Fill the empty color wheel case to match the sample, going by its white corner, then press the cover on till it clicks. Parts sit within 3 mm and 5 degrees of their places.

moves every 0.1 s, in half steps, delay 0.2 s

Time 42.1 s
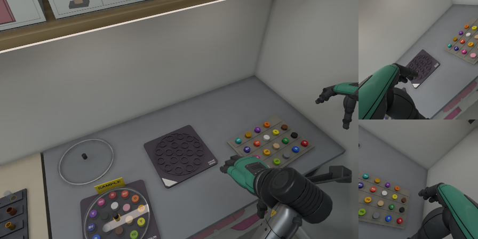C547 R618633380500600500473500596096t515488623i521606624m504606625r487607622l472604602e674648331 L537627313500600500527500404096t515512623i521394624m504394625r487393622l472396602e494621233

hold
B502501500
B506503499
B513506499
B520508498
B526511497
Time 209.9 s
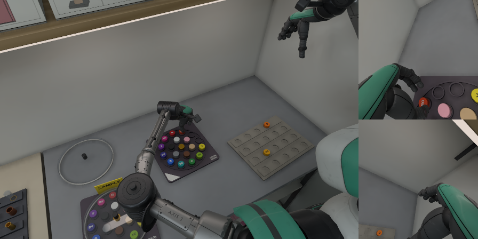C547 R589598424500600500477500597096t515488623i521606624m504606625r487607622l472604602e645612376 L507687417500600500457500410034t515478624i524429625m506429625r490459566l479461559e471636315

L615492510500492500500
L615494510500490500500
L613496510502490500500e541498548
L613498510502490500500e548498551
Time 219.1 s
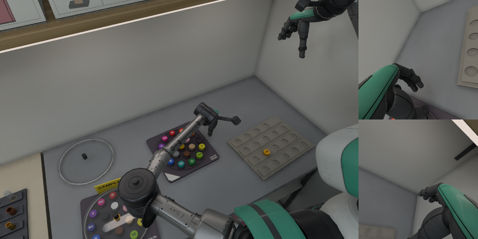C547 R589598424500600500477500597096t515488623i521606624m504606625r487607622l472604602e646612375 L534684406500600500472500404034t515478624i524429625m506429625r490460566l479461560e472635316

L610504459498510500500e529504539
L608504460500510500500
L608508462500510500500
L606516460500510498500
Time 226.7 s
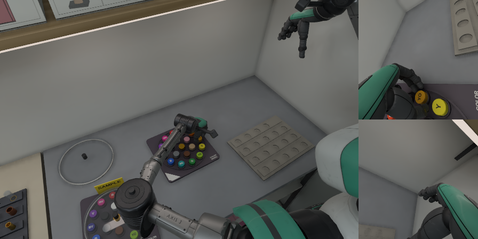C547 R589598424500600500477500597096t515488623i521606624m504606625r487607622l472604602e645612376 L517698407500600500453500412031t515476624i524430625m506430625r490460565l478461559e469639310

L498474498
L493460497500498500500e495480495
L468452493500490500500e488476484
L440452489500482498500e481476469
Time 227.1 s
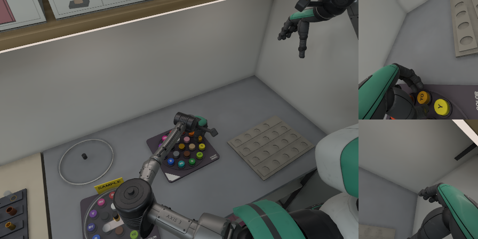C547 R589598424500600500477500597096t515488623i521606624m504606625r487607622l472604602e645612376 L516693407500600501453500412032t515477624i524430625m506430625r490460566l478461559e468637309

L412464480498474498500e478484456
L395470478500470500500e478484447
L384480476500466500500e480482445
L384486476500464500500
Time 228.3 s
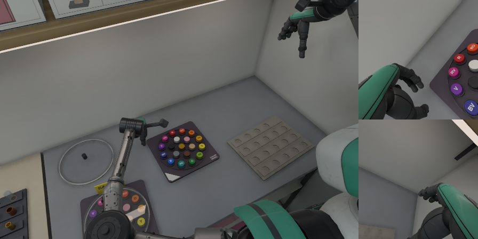C547 R589598424500600500477500597096t515488623i521606624m504606625r487607622l472604602e646612375 L453683395501600500523500403032t515477624i524430625m506430625r490460566l478461559e460630286

L385504478500460500500e500494502
L385504478500460500500
L387504478500460502500
L389508477500460502500
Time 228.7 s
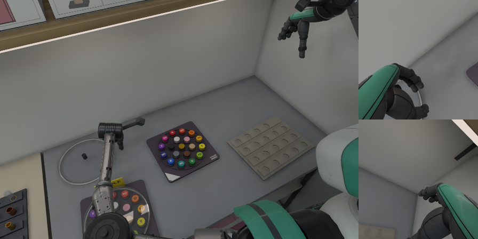C547 R589598424500600500477500597096t515488623i521606624m504606625r487607622l472604602e646612375 L429683391501600500549500413032t515477624i524430625m506430625r490460566l478461559e460629287

L395510478500462502500
L404512480500464500500
L421510485500464502500
L440510489500466502500
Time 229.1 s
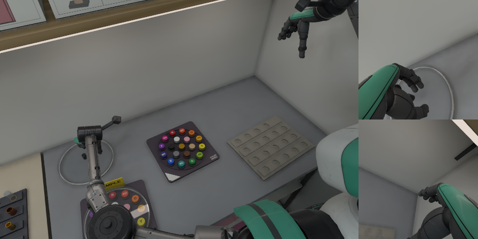C547 R589598424500600500477500597096t515488623i521606624m504606625r487607622l472604602e646612375 L408686387501600500571500429032t515477624i524430625m506430625r490460566l478461559e462631292

L459506493498474502500
L474506495498482500500
L487502499500490502500
hold
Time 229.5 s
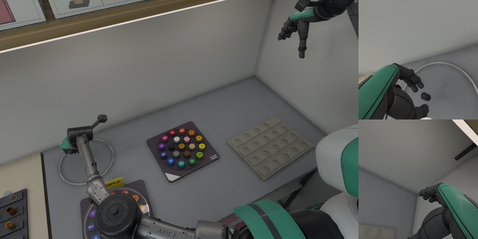C547 R589598424500600500477500597096t515488623i521606624m504606625r487607622l472604602e646612375 L398687385501600500583499444032t515477624i524430625m506430625r490460566l478461559e463632299

hold
hold
L502510502
L503520503
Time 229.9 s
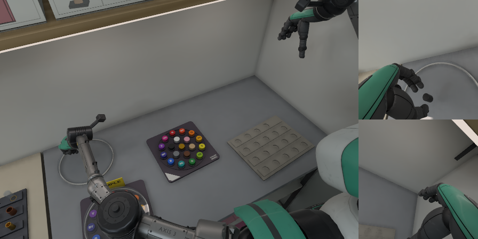C547 R589598424500600500477500597096t515488623i521606624m504606625r487607622l472604602e646612375 L397687385500600500584500445032t515477624i524430625m506430625r490460566l478461559e463632299

L503528503
L501526504
L500520502
L500514500t500497500i500502500m500502500
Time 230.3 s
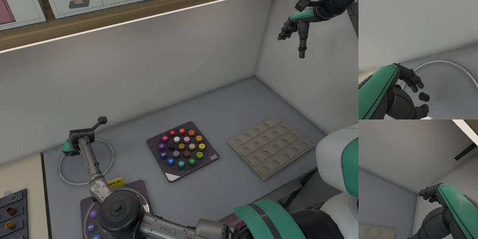C547 R589598424500600500477500597096t515488623i521606624m504606625r487607622l472604602e646612375 L398692386500600500584500445032t515477624i524430625m506430625r490460566l478461559e464633300

Lt500495500i500505500m500505500
L502504500
Lt500496500i500505500m500505500
Lt500496500i500505500m500505500
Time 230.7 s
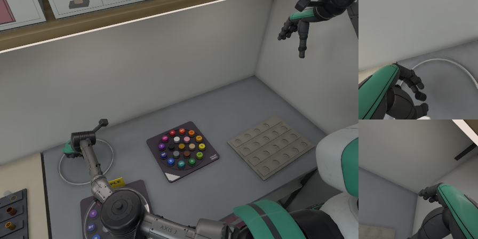C547 R589598424500600500477500597096t515488623i521606624m504606625r487607622l472604602e646612375 L398694386500600500584500445024t515473624i524434625m506434625r490460566l478461559e464634301

Lt500496500i500505500m500505500
Lt500496500i500505500m500505500
Lt500496500i500505500m500499500
Lt500496500m500498500
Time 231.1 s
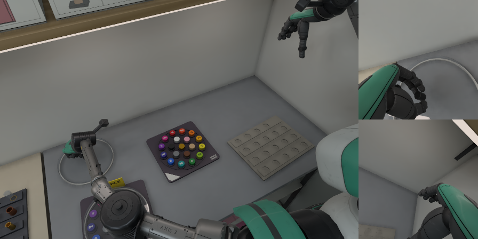C547 R589598424500600500477500597096t515488623i521606624m504606625r487607622l472604602e646612375 L398695386500600500584500445014t515468624i524440625m506439625r490460566l478461559e464634301

Lt500496499i499502499m500503499
L500496500t501487495i498506497m499509497r500500498l501500498
L500486500t501486495i498507497m499510497r500500497
L500470500t502484494i499508497m499509496l501499497e495482497
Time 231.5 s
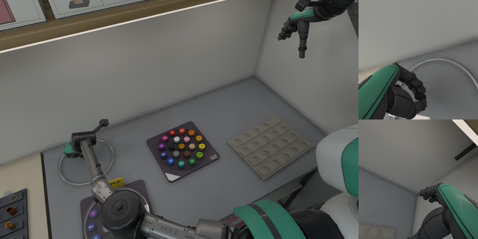C547 R589598424500600500477500597096t515488623i521606624m504606625r487607622l472604602e646612375 L398694386500600500584500445010t515466624i523442625m506440625r490460565l478461559e464634300

L502452500500502500500t502483494i499508497m500509496r500500497
L510440500500506500500t501482493i498509497m500509496r500500497l501500498
L533434503500514498500t501480492i498510496m500511495l500500498
L559438506500518498500t501477490i498511495m500512494r500500497l500500498
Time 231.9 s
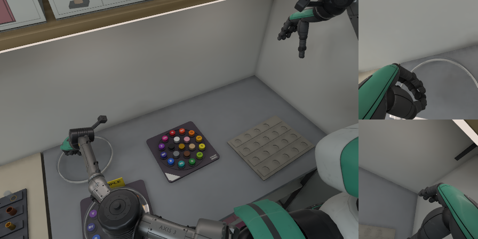C547 R589598424500600500477500597096t515488623i521606624m504606625r487607622l472604602e646612375 L399687386500600500583500444008t516465624i524443625m506441625r490460561l479460556e463631299

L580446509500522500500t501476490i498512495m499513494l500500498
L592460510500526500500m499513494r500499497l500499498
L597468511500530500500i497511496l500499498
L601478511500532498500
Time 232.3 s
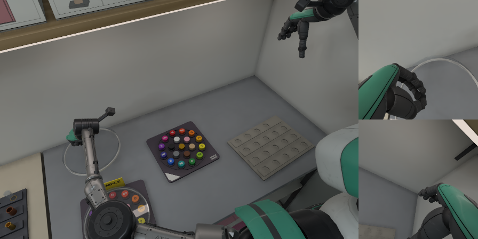C547 R589598424500600500477500597096t515488623i521606624m504606625r487607622l472604602e646612375 L413676387500600500574501432007t516464623i524444624m505441625r490460558l479460553e461628290

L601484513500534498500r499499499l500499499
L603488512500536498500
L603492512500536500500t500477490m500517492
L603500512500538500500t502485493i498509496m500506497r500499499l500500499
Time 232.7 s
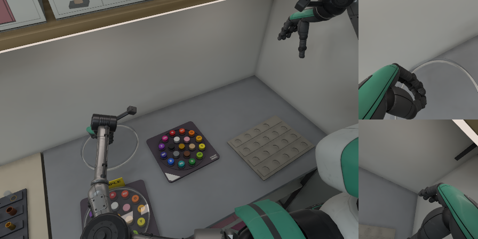C547 R589598424500600500477500597096t515488623i521606624m504606625r487607622l472604602e646612375 L433672390500600500556501417000t516455620i523448623m505449622r490458557l478458551e460627284

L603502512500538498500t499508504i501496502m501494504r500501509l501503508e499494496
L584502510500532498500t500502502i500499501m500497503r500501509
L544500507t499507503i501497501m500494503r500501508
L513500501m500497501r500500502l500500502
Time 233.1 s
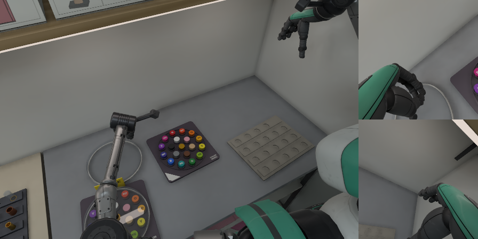C547 R589598424500600500477500597096t515488623i521606624m504606625r487607622l472604602e646612375 L452672392500600501534501406000t515459623i523445625m506447624r490460563l479461557e460626283

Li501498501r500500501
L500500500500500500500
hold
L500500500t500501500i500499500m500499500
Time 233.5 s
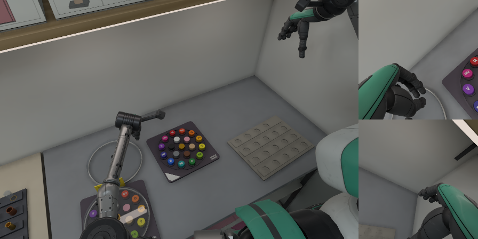C547 R589598424500600500477500597096t515488623i521606624m504606625r487607622l472604602e646612375 L454672392500600500532500405004t515463624i524443626m506444625r490460566l479461559e460626283

L489504494t500507500i500494500m500493500
L471510488t500512500i500488500m500488500
L451522480t500513500i500488500m500488500
L437534473
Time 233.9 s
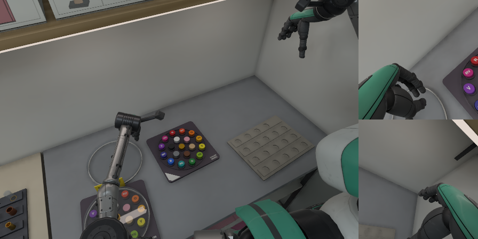C547 R589598424500600500477500597096t515488623i521606624m504606625r487607622l472604602e646612375 L452673391500600500532500405016t515468624i524438626m506437625r490460566l479461559e460626282

L428542469
L426546469
L433542474
L444534478
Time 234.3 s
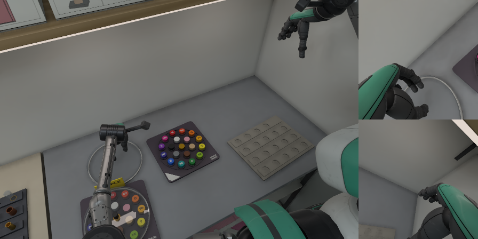C547 R589598424500600500477500597096t515488623i521606624m504606625r487607622l472604602e646612375 L438681386500600500532500405032t515477624i524430626m506430625r490460566l479461559e460627278

L462524484
L475516489
L489510494
L495504497
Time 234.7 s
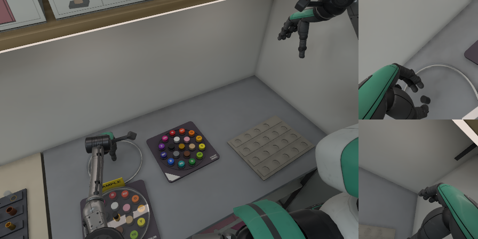C547 R589598424500600500477500597096t515488623i521606624m504606625r487607622l472604602e646612375 L429687382500600501532500405032t515477624i524430626m506430625r490460566l479461559e460628278

hold
L500498500
hold
hold
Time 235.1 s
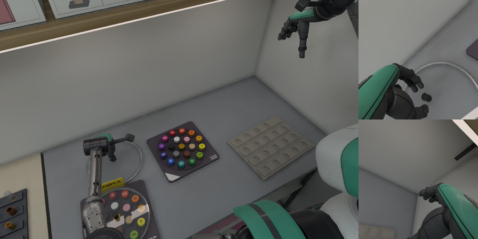C547 R589598424500600500477500597096t515488623i521606624m504606625r487607622l472604602e646612375 L428688382500600501532501405032t515477624i524430626m506430625r490460566l479461559e460628278

L500508502
L500520502
L500528502
L500526502
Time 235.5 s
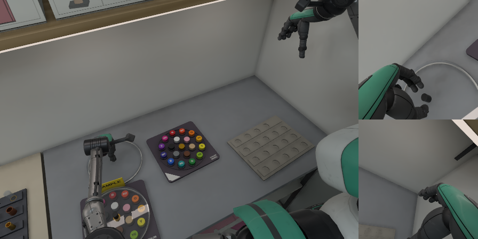C547 R589598424500600500477500597096t515488623i521606624m504606625r487607622l472604602e646612375 L429689382500600501532501405032t515477624i524430626m506430625r490460566l479461559e460629278

L500520500
L500514500t500497500i500504500m500502500
L500508500t500495500i500506500m500505500
L500504500i500506500
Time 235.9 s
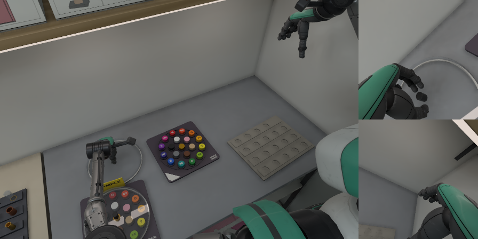C547 R589598424500600500477500597096t515488623i521606624m504606625r487607622l472604602e646612375 L428694382500600501532501405031t515477624i524431626m506430625r490460566l479461559e460630279

Lt500496500i500506500m500505500
Lt500496500i500506500m500505500
Lt500496500i500506500m500505500
Lt500496500i500505500m500505500
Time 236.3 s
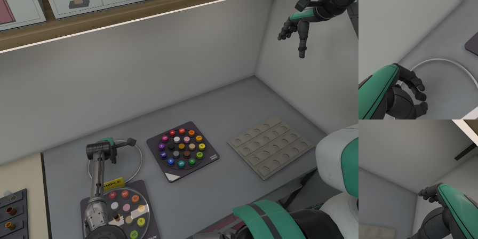C547 R589598424500600500477500597096t515488623i521606624m504606625r487607622l472604602e646612375 L428694383500600501532501405019t515471624i524439626m506437625r490460566l479461559e460630279

Lt500496500m500505500
Lt500496500i500501499m500504500
Lt500496499i499504499m500502499
L502498500t502485495i498509497m500507496r500500498l500499498
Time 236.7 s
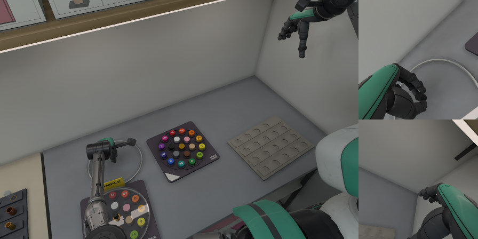C547 R589598424500600500477500597096t515488623i521606624m504606625r487607622l472604602e646612375 L428694383500600501532501405012t515468625i524442626m506441626r490460566l479461559e460630279

L500488500t503476490i497514495m499511494r500500497l501500497
L500474502t503473488i497515494m499513493l501500497
L505456511500502500500t502477491i497512495m499511495r500500497l501499498
L515446521500506500500t501484494i498510496m500509496r500500497l501499498
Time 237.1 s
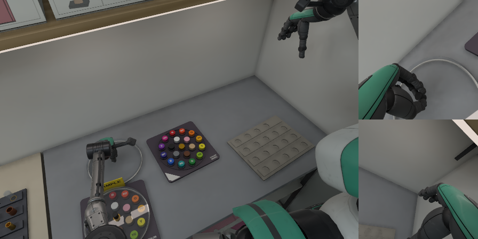C547 R589598424500600500477500597096t515488623i521606624m504606625r487607622l472604602e646612376 L428692383500600500532500405007t515465624i524444625m506441625r490460563l479461557e460630279

L535442529500512500500t502481493i497511496m499511495l500500498
L556448531500514500500t502479491i497512495m499512494r500500497l500500498
L577458532500518500500t503477490i497513495l500500498
L588470530500518498500r500499497l500499498e501490512
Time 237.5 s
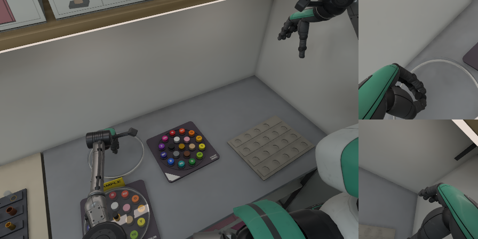C547 R589598424500600500477500597096t515488623i521606624m504606625r487607622l472604602e646612375 L435682388500600500526500403008t515465624i524444625m505442625r490460560l479460554e460629281

L596482526500520498500l500499498
L595488524500522500500t502477490m500513493r500499498
L596496520498522500500
L598500519500522500500
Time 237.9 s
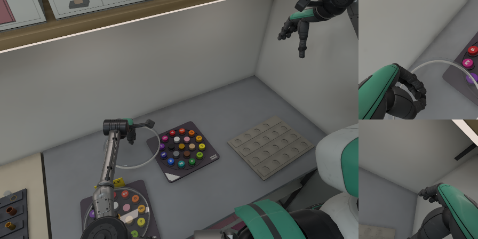C547 R589598424500600500477500597096t515488623i521606624m504606625r487607622l472604602e646612375 L453678393500600500512500401007t515465623i524445625m505442625r490459557l478459552e460627284

L600504517500522500500t502478491i497511495m500512494r500499499l500499499
L599508513500524500500
L596512510500522498500
L592514506500522498500
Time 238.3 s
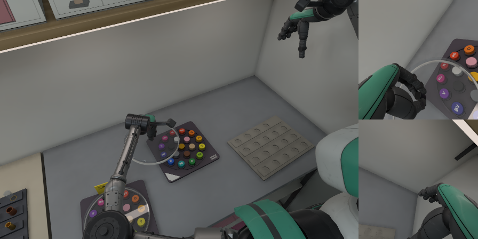C547 R589598424500600500477500597096t515488623i521606624m504606625r487607622l472604602e646612375 L473679396499600500497500400007t515465623i524445625m506442625r490458556l478458551e461629288

L583516506500520500500e505504521
L572516503500518500500e504502520
L559516499500516500500e503500514
L546514496500514498500
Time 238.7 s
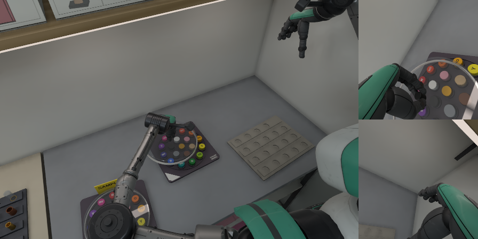C547 R589598424500600500477500597096t515488623i521606624m504606625r487607622l472604602e646612375 L490682397500600500483500402007t515465623i524445625m506441625r490458556l478458551e461630292

L530510496500510500500
L520508496500506500500
hold
hold
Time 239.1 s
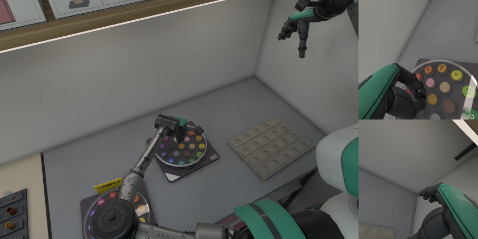C547 R589598424500600500477500597096t515488623i521606624m504606625r487607622l472604602e646612375 L497685397500600500475499403007t515465623i524445625m506441625r490458556l478458551e462630294

hold
hold
hold
hold
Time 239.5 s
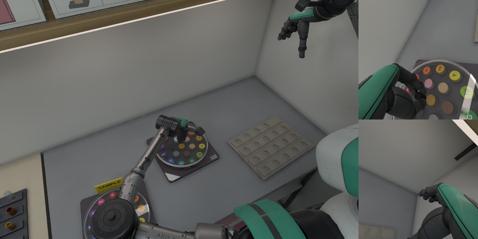C547 R589598424500600500477500597096t515488623i521606624m504606625r487607622l472604602e646612375 L497685397500600500475500403007t515465623i524445625m506441625r490458556l478458551e462631294

hold
hold
L500502500505500497500
L500508500511500494500
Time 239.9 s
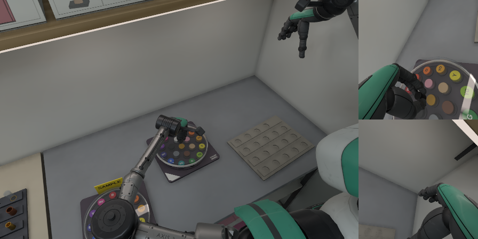C547 R589598424500600500477500597096t515488623i521606624m504606625r487607622l472604602e646612375 L497685397500600500475500403007t515465623i524445625m506441625r490458556l478458551e462631294

L500516498
L502522498503500497500
L500520500
L500518500
